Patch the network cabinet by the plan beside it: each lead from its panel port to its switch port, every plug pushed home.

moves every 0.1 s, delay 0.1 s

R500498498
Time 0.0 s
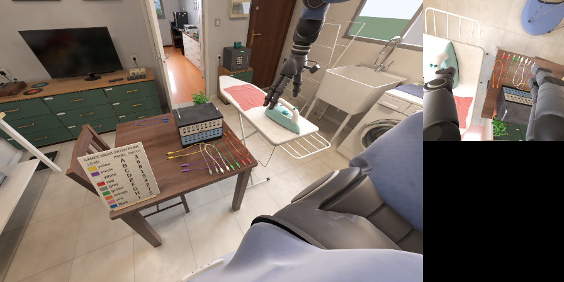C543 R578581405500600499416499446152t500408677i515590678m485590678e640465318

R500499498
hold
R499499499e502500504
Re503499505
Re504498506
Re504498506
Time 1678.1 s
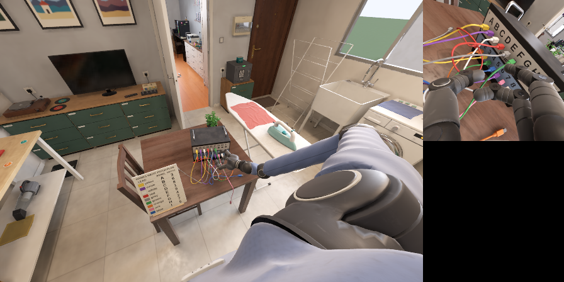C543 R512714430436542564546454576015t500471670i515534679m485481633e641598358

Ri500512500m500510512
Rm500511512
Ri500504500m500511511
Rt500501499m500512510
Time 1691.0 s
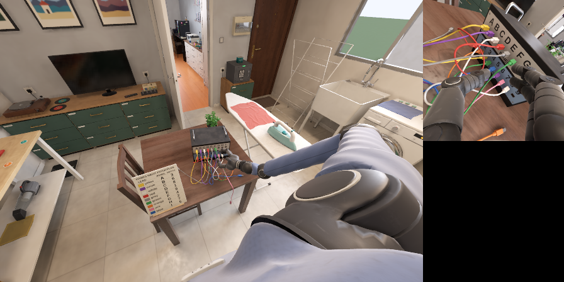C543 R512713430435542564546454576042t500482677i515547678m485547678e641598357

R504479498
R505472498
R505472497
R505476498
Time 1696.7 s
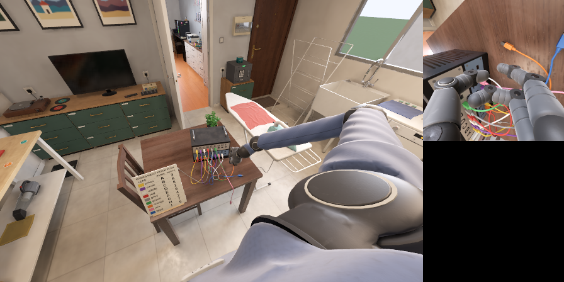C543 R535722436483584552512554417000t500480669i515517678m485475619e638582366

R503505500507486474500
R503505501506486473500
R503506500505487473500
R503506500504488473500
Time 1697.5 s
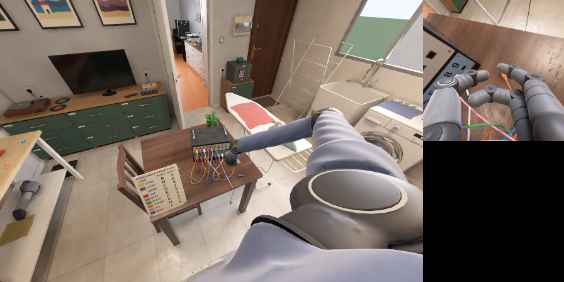C543 R540729437523575562576526441000t500480669i515517678m485475619e614596380

R503525500500498489500
R503518498501500495500
R501507498
hold
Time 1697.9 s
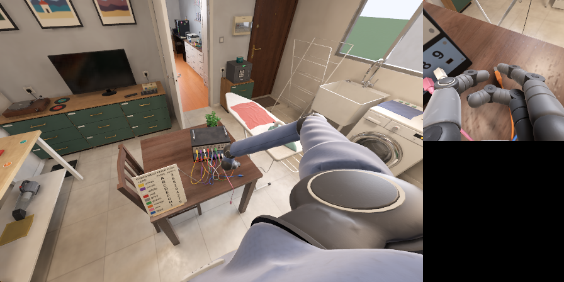C543 R541737437529572563580518443000t500480669i515517678m485475619e608602381

hold
hold
hold
hold
R500506494500504500500
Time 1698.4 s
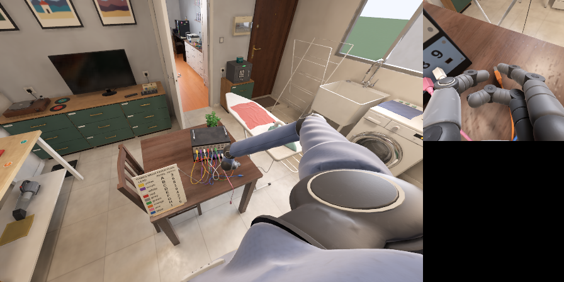C543 R541737437529572563580518443000t500480669i515517678m485475619e608602381

R501513491501507500500
R500515492
R500511497
R500505500
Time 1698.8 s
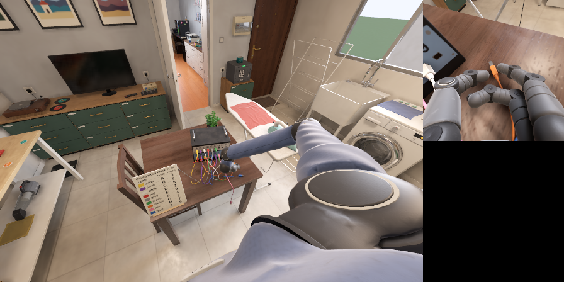C543 R542743435533571562576519438000t500480669i515517678m485475619e604608381

R501501500
R501499500500501500500
R500499501
hold
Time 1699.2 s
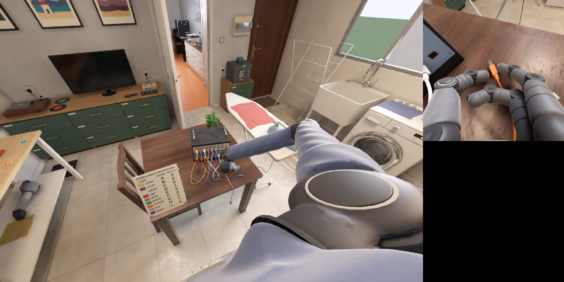C543 R542744436533571562576519437000t500480669i515517678m485475619e603608381

hold
hold
R500499499501500500500
R500501500
R499501500
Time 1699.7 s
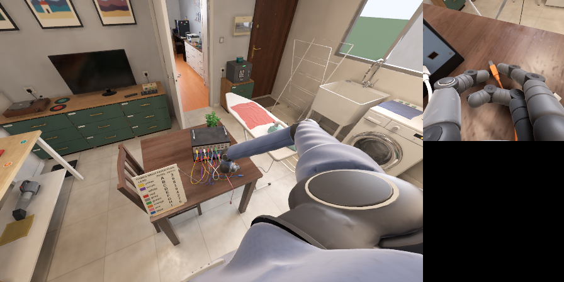C543 R542744436533571562576519438000t500480669i515517678m485475619e603608381

R499499500
hold
hold
R500500499i500500501
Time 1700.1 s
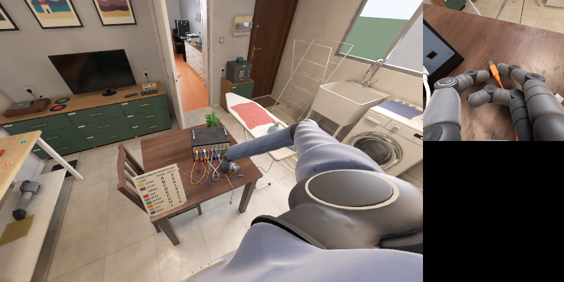C543 R542745437533571562576519438000t500480669i515516678m485475619e603609381

hold
Rt500501499i500501501
R499501499t500501498i500502501
Rt500500499i500503501
Rt500500501i500504502
Rt500507501i500499501
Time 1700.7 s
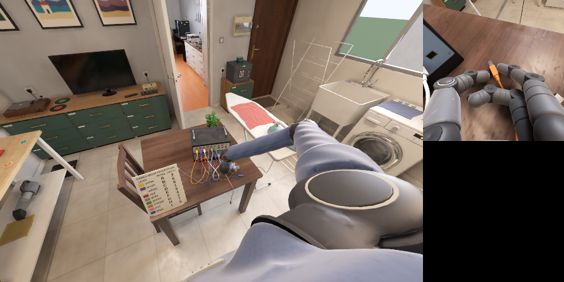C543 R542745437534571562576519438000t500480668i515516678m485475619e602609381

Ri500482492
Rt500509499
R501501498t500512495
Rt500513494i500488494
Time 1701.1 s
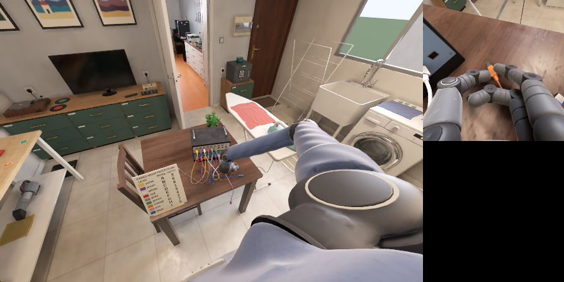C543 R542745437533571562576520438000t500484669i515509675m485475619e603609381

Rt500514494i500487494
Rt500515493
Rt500515493
Rt500515493
Rt500515493
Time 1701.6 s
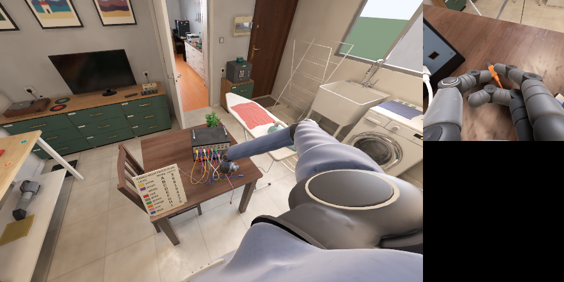C543 R542745437533571563576520438000t500486669i515510675m485475619e603608381

Ri500486493
hold
Rt500514493
Rt500513493
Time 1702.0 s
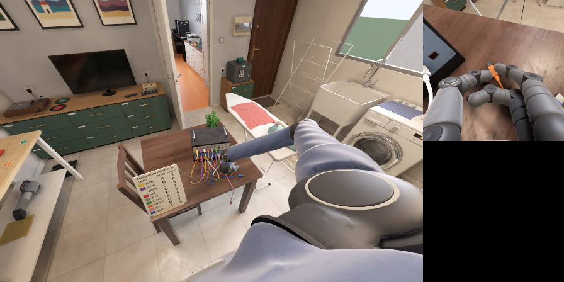C543 R542745437533571563576520438000t500486669i515510676m485475619e603608381

Rt500512494
Rt500511494
R501500497t500510494
R501498497
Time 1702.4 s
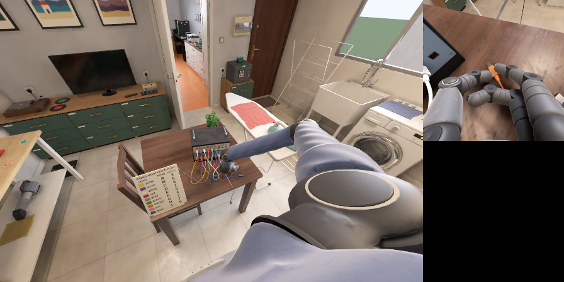C543 R542745437533571562576520438000t500487668i515510675m485475619e603608381

R501495498500500499500t500509495e498496503
R501491499e499495503
R499488499t500508495
R499488498t500507495
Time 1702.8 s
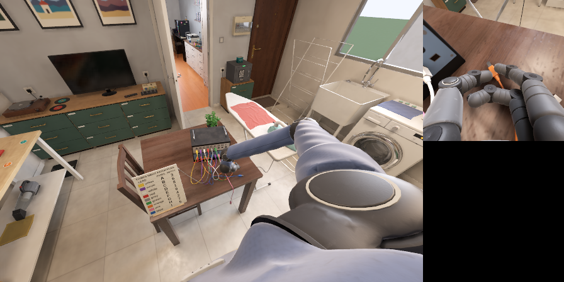C543 R542742437533571562576519438000t500487668i515510675m485475619e603607381

R499488498
R500489499
R499493499
R499495499
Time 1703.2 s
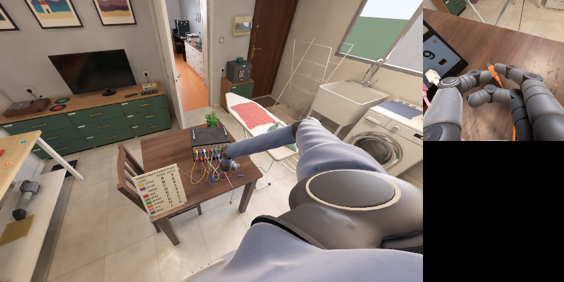C543 R542739437533571562576519438000t500486668i515510675m485475619e604606381

R499496498
hold
R499497498
hold
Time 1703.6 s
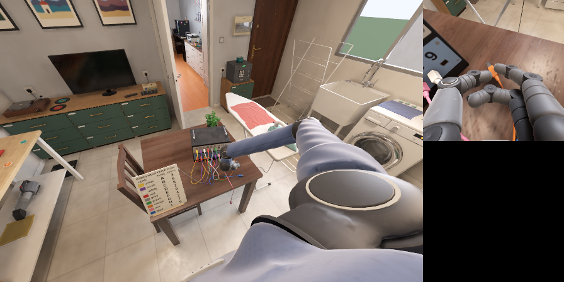C543 R542738437534571562576519438000t500486668i515510675m485475619e605606381

hold
hold
R500494498500499501500
R501489497499498504500
R503480494499497508500
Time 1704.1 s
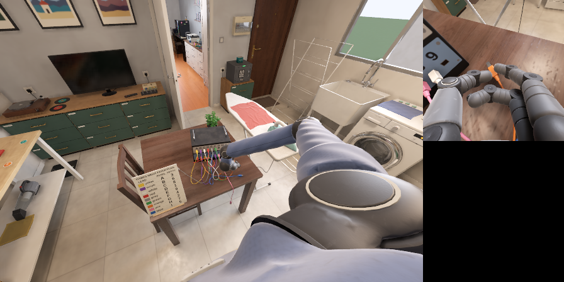C543 R542737436532571563576520438000t500486668i515510675m485475619e607603381

R504473492498496511500
R503466491498495516500
R501465490498494520500
R498468492499492523500
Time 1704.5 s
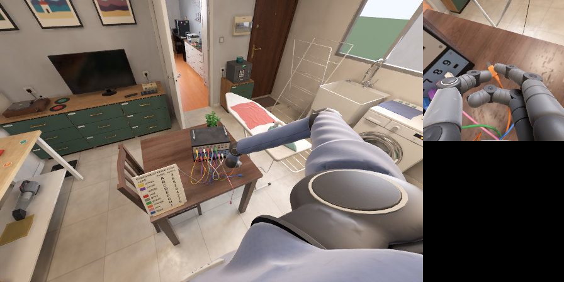C543 R542726434515577562575532442000t500486668i515510675m485475619e626587375

R495472494500491524500
R493475496501491525500
R489476497501490528500
R485477499500490531500
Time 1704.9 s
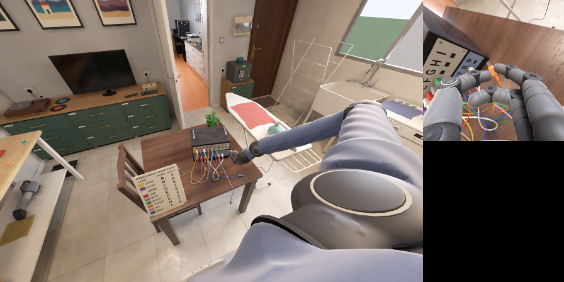C543 R539716432483577561566555449000t500486668i515510675m485475619e643575363

R483480501499492532500
R481486502498494532500
R478491503498495533500
R477495505498496533500
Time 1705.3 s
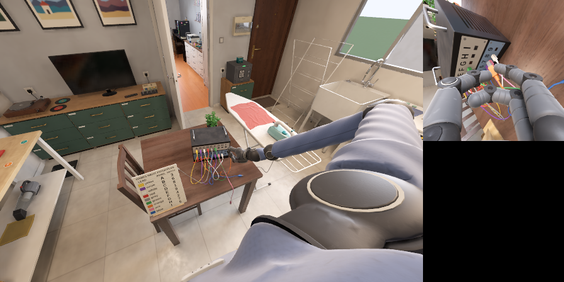C543 R529708433446563556540578452000t500486668i515510675m485475619e647575359

R479498506497496533500
R481502508496497533500
R483506511496498533500
R485508513497499530500
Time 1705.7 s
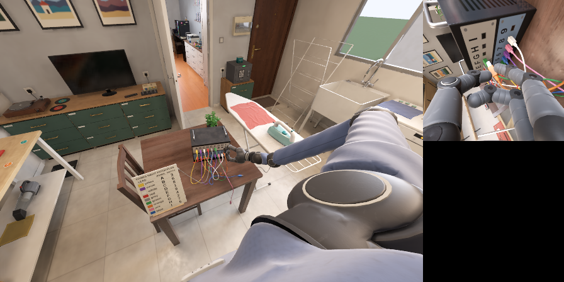C543 R520708436421535550504585447000t500486668i515510675m485475619e639589363

R487509514498500525500
R490507512499501518500
R493504507499501511500
R496502502500501506500
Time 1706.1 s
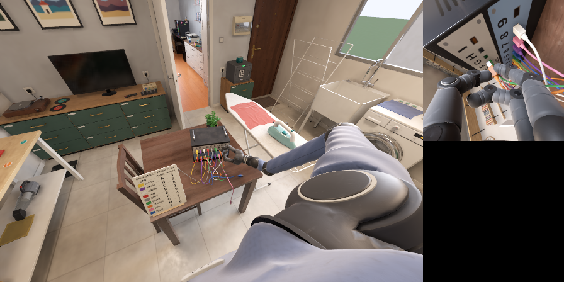C543 R515711442413511549478580444000t500486668i515510675m485475619e630605364

R498499501500501503500
R499500500
hold
hold
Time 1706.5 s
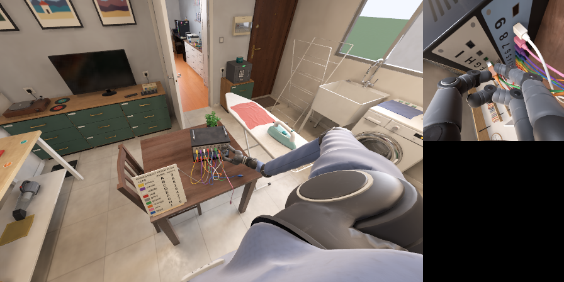C543 R515711443413508549475579444000t500486668i515510675m485475619e628608364

hold
R500498500502500501500
R500498502504500501500
R499498503504500500500
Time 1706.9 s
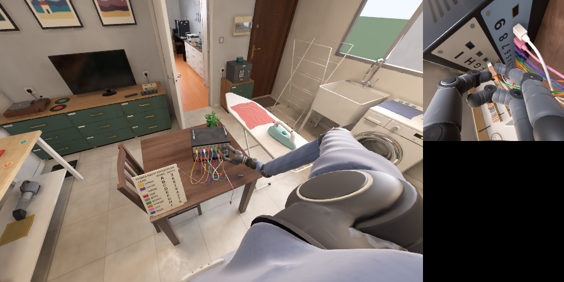C543 R515711443413506549474579445000t500486668i515510675m485475619e627609364

R499498504503500500500
hold
hold
hold
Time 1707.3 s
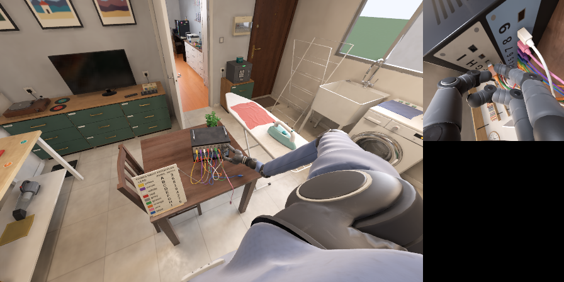C543 R514711445413504549474581448000t500486668i515510675m485475619e626610364

hold
R500497499
hold
R500497500
R499498500
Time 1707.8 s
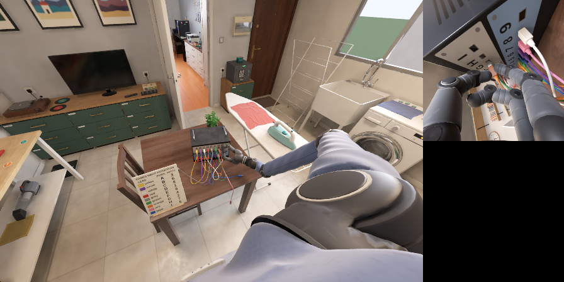C543 R515711445413504550474581448000t500486668i515510675m485475619e627610364

R499498501
R499498501
R499498501
R499498501
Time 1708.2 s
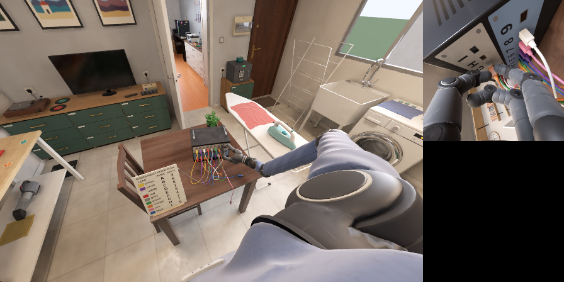C543 R514711446413504549474581448000t500486668i515510675m485475619e626610365

hold
hold
hold
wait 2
R499498500501502498500
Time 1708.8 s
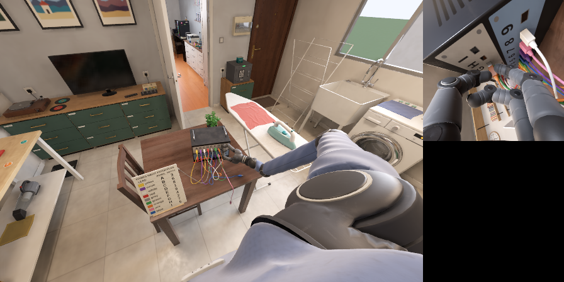C543 R514711446413504549474581448000t500486668i515510675m485475619e626610365

R498497500501503496500
R500497500499499497500
R502497501498495499500
R502499502500495503500
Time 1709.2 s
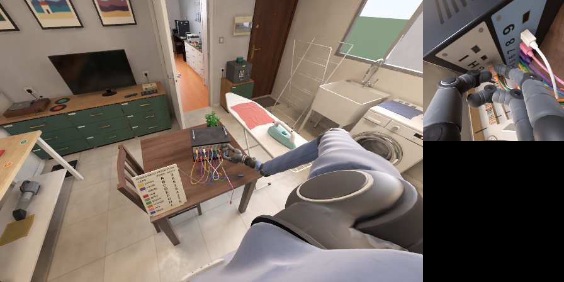C543 R514711447413507550477582447000t500486668i515510675m485475619e627608365

R500500501502498507500
R498500499501503506500
R497498499499507502500
R498497499498504496500
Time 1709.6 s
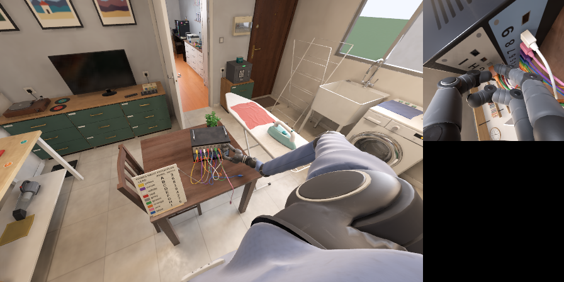C543 R514711447413501549472580448000t500486667i515510675m485475619e625613364

R500496500499499494500
R501498502500496497500
R500499502501496501500
R499499501501499501500
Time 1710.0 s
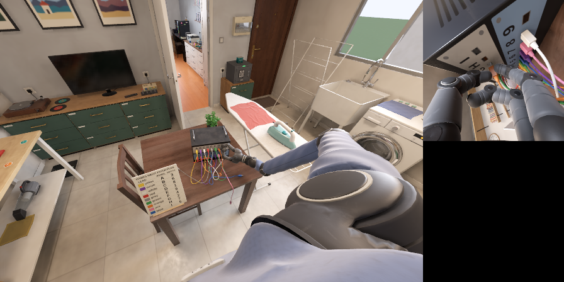C543 R514711447413506548476581447000t500486667i515510675m485475619e626610365

R498498499500502500500
R498498499
hold
hold
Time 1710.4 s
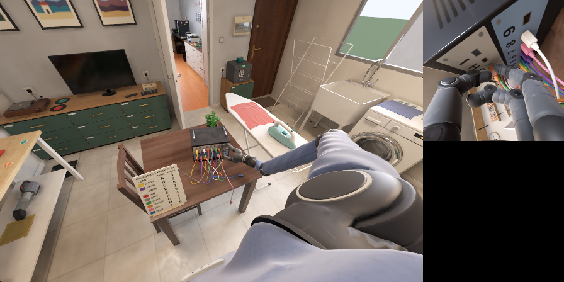C543 R514711447413505550474581447000t500486667i515510675m485475619e626610365

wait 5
Rt500487503i500510500
Rt500487501i500511501
R499498499t500489499i500512501
Rt500497500i500511503
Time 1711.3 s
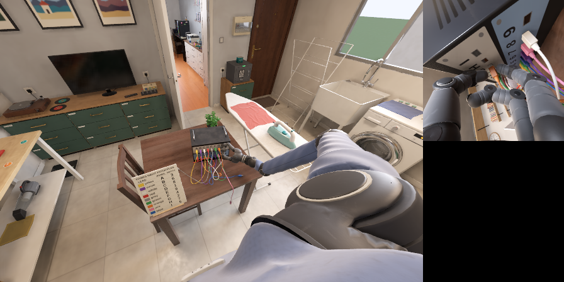C543 R514711448413505550474581447000t500475668i515519675m485475619e626610364

Rt500504500i500503502
Rt500505501i500500502
Ri500497501
hold
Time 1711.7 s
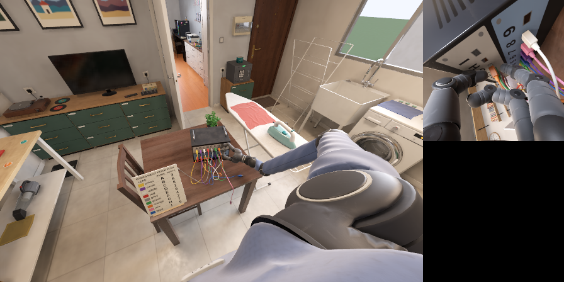C543 R514711447413505550475581447000t500479668i515522678m485475619e626610365

hold
Rt500501500
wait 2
R511497495499500501500
R522496491494501503500
R524495489480503509500
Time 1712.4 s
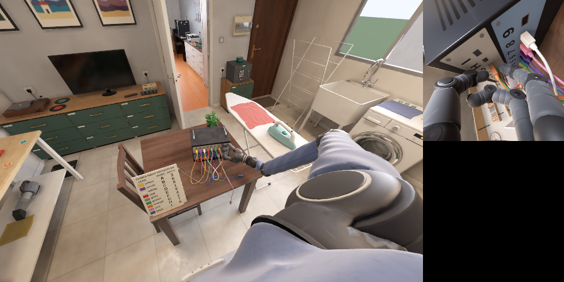C543 R519711446414506550473578444000t500480668i515521678m485475619e629609363

R516494488465506517500
R510494487458508521500
R508495486457508521500e514486494
R507495486457509522500
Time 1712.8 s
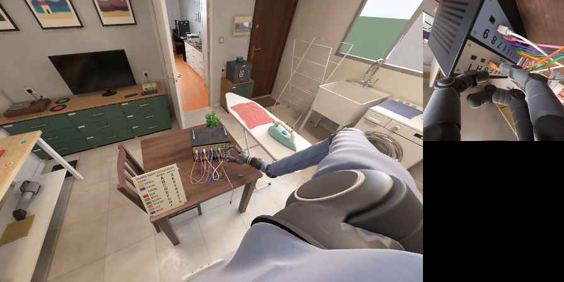C543 R524709441417512554451527417000t500480668i515521678m485475619e637602359

R504494485458510522500
R504495483459510523500
R503494484459511523500
R503495484459512523500
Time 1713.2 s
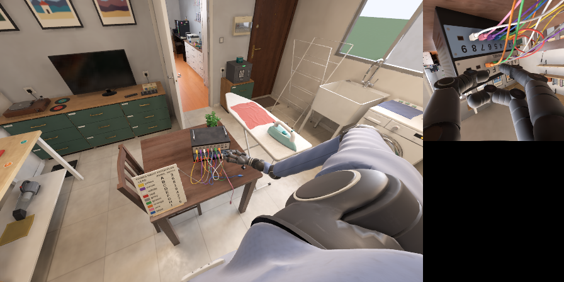C543 R526708435420519557441459431000t500480668i515521678m485475619e643597356

R502494483460514524500
R501495483461515524500e507489497
R500497484460515525500
R495500488461516525500
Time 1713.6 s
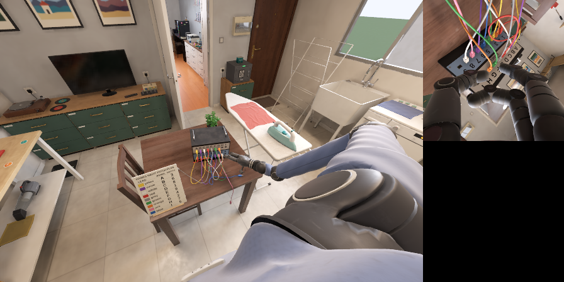C543 R527707429425527560455412483000t500480668i515521678m485475619e646592354

R492504492462517525500
R489506498463518525500
R489507503463519526500
R489507504464520526500
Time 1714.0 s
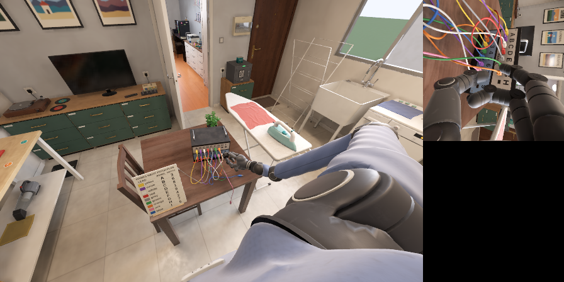C543 R523710428430534562493410542000t500480668i515521678m485475619e646593353

R489506505465520526500e494506504
R489506506465521526500
R490505506468521524500
R494503502480514516500
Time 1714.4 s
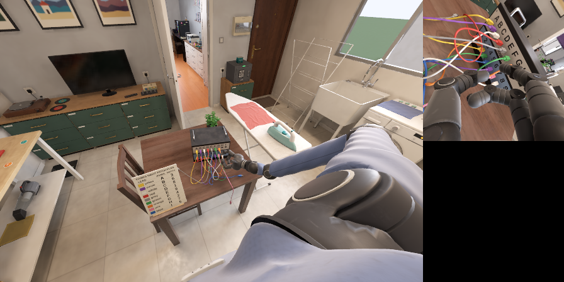C543 R519714431435541564540447575000t500480668i515521678m485475619e644596354

R498500500492506506500
hold
hold
hold
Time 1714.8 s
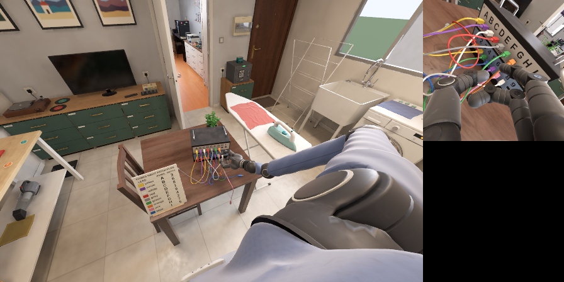C543 R518714432436542564547455576000t500480668i515521678m485475619e644597354

Rt500491501i500512500m500505511
Rm500507512
Rt500492501i500513500m500507513
Ri500514500m500508512
Ri500514500m500509512
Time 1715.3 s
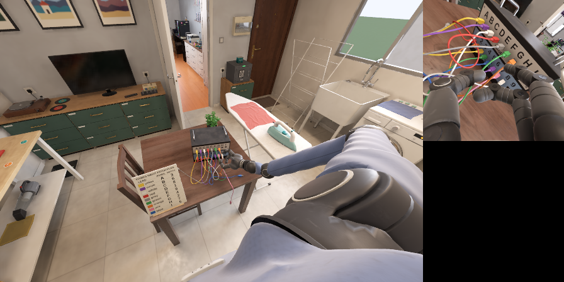C543 R518714432436542564546454576013t500471669i515533678m485481632e644597354

Ri500511500m500510512
Rm500511511
Rm500511511
Rt500501499m500512510
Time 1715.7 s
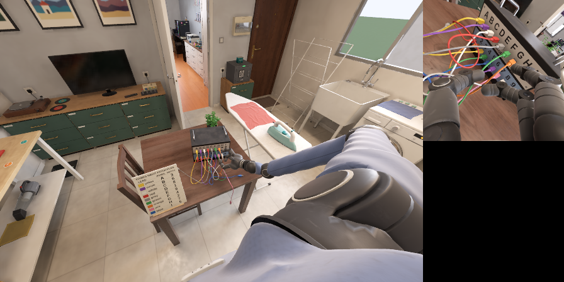C543 R518714432436542564546454576026t500470669i515546678m485493646e644597354

Rm500513510
Rt500501499m500514509
Rt500501499m500514509
Rt500490500m500493501
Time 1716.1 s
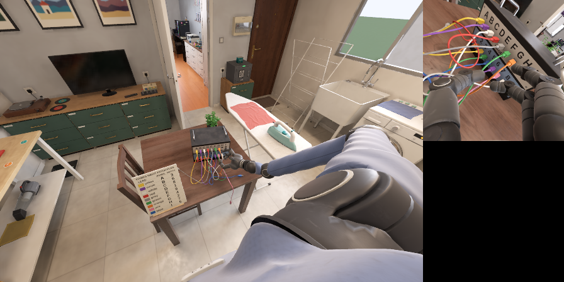C543 R518714432436542564546454576033t500471668i515546678m485508658e644597354

Rt500501499m500507506
Rm500516507
Rt500502502m500516507
Rt500493507m500517506
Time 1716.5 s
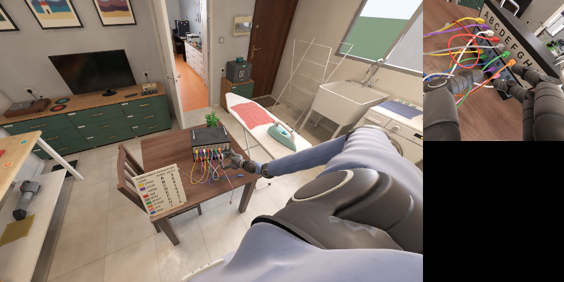C543 R518714432436542564546454576039t500471668i515546678m485519666e644597354

Rt500492507m500514505
Rt500492505m500512504
Rm500510504
Rm500507503
